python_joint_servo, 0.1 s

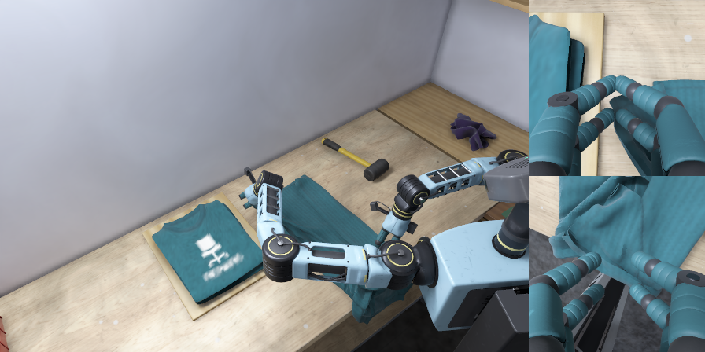R joints 92 -7 -88 98 -84 77 -35, 259 178 1011, -13 22 -97, 75 -61 -24, 27, tips 19 -22 131, 19 22 131, -19 21 131, -19 -21 131. L joints 95 86 -103 90 -115 56 -45, 528 586 978, 47 32 -82, 52 -85 -3, 0, tips 19 4 131, 19 -5 132, -19 -8 131, -19 6 130. Torso joints 718. Base. Camera -438 549 2049, 71 -1 -71, -7 -100 -5
right.servo_j([1.607, -0.123, -1.538, 1.715, -1.466, 1.340, -0.618])
right.gripper.move(0.027)
right.move_thumb(0.019, -0.022, 0.131)
right.move_index(0.019, 0.022, 0.131)
right.move_middle(-0.019, 0.021, 0.131)
right.move_ring(-0.019, -0.021, 0.131)
left.servo_j([1.660, 1.495, -1.803, 1.570, -2.009, 0.974, -0.789])
left.gripper.move(0.000)
left.move_thumb(0.019, 0.004, 0.131)
left.move_index(0.019, -0.005, 0.132)
left.move_middle(-0.019, -0.008, 0.131)
left.move_ring(-0.019, 0.006, 0.130)
torso.move(0.718)
base.move(0.000, 0.000, 0.000)

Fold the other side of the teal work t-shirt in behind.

right.move_middle(-0.019, 0.022, 0.131)
left.servo_j([1.658, 1.497, -1.805, 1.582, -2.076, 1.016, -0.746])
left.move_thumb(0.019, -0.020, 0.116)
left.move_index(0.019, 0.031, 0.105)
left.move_middle(-0.019, 0.024, 0.108)
left.move_ring(-0.019, -0.024, 0.109)
